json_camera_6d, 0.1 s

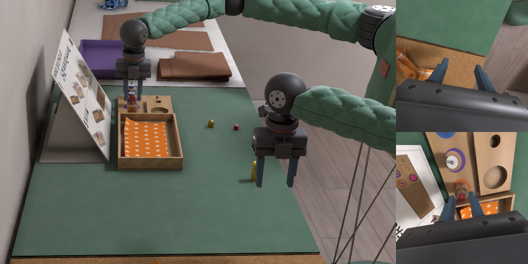R -208 -113 2103, -6 90 43, 99 1 12, 30. L 169 107 1456, -6 90 43, 99 1 12, 59. Camera 891, 6 -90 -43
{"right": {"position": [-0.208, -0.113, 2.103], "rotation": [-0.103, -0.432, 0.896, 0.993, 0.009, 0.118], "gripper": 0.030}, "left": {"position": [0.169, 0.107, 1.456], "rotation": [-0.108, -0.435, 0.894, 0.992, 0.008, 0.123], "gripper": 0.059}}

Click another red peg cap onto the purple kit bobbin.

{"right": {"position": [-0.207, -0.131, 2.095], "rotation": [-0.112, -0.433, 0.894, 0.992, 0.004, 0.126], "gripper": 0.030}, "left": {"position": [0.169, 0.108, 1.456], "rotation": [-0.107, -0.435, 0.894, 0.992, 0.009, 0.123], "gripper": 0.059}}
